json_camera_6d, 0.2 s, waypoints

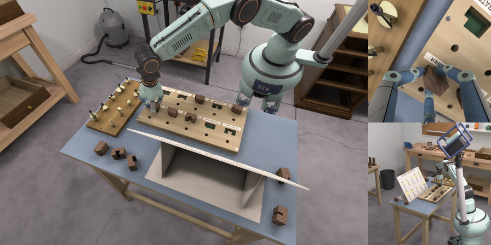R -140 -70 803, -8 55 83, 95 29 -10, 25, tips 0 -20 146, 19 10 146, -19 9 145. Base. Camera 612, -1 -61 -79
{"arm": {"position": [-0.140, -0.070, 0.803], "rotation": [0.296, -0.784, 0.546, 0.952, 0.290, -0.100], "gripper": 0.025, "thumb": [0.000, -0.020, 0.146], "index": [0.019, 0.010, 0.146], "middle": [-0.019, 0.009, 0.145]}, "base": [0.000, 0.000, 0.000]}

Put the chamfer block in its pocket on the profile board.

{"arm": {"position": [-0.139, -0.070, 0.805], "rotation": [0.293, -0.786, 0.544, 0.952, 0.290, -0.093], "gripper": 0.027, "thumb": [0.000, -0.022, 0.146], "index": [0.021, 0.011, 0.146], "middle": [-0.021, 0.010, 0.145]}, "base": [0.000, 0.000, 0.000]}
